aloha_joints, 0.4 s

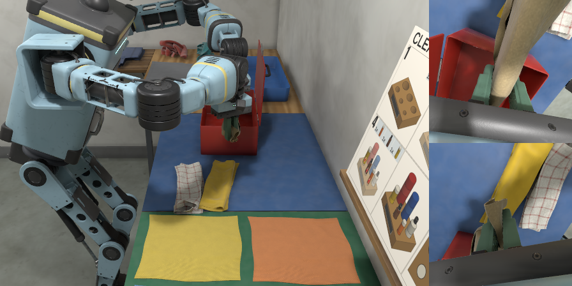R joints 112 40 -90 102 -91 91 -56, 498 -189 173, -1 -2 -100, -88 -47 2, 8. L joints 125 8 -108 82 -74 76 -11, 505 -5 172, -3 -1 -100, -99 -15 3, 23. Torso joints 435. Base. Camera 460 -1313 769, -1 87 -48, 100 1 0
[2.178, 0.139, -1.876, 1.431, -1.300, 1.333, -0.198, 0.21, 1.959, 0.698, -1.569, 1.780, -1.588, 1.582, -0.980, 0.07, 0.435, 0.000, 0.000, 0.000]

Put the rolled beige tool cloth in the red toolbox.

[2.212, 0.309, -1.909, 1.592, -1.296, 1.322, -0.212, 0.13, 1.970, 0.555, -1.581, 1.746, -1.554, 1.579, -0.868, 0.05, 0.435, 0.000, 0.000, 0.000]
